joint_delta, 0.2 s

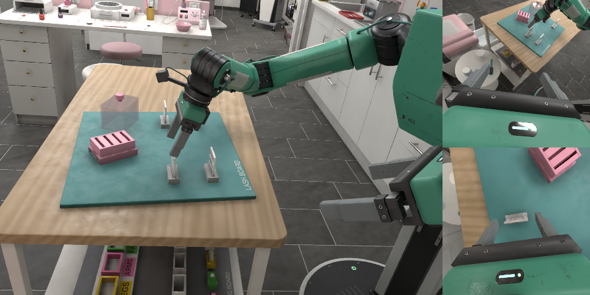R joints 53 39 -44 96 -136 99 52, 692 -305 112, 36 -11 -93, -29 -96 1, 80. L joints 59 39 -27 93 -83 86 -30, 657 200 313, 20 -78 -59, -96 -28 5, 110. Torso joints 639. Camera 1009 443 573, -45 -74 -50, -88 47 10

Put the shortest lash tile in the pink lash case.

R497499499499498497501500
